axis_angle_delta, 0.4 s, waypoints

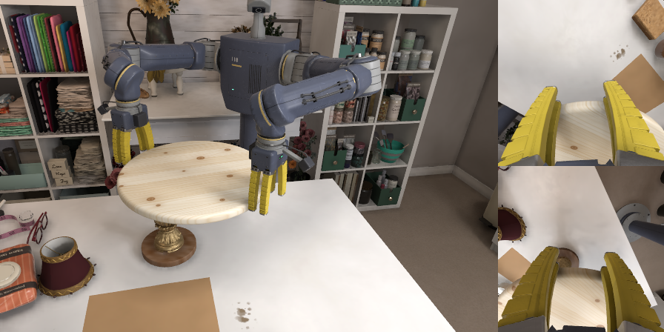R 710 -31 229, -1 -1 -100, -100 -1 1, 75. L 707 408 229, -1 1 -100, 100 0 -1, 75. Camera 1356 701 710, -77 -42 -48, -49 87 4

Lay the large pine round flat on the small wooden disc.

right position: 5.9 -3.1 -0.5; rotation: 0.33 -0.63 -0.70 1.1; gripper: 7.4
left position: 6.1 -6.4 -0.5; rotation: -0.96 -0.25 0.08 0.6; gripper: 7.4
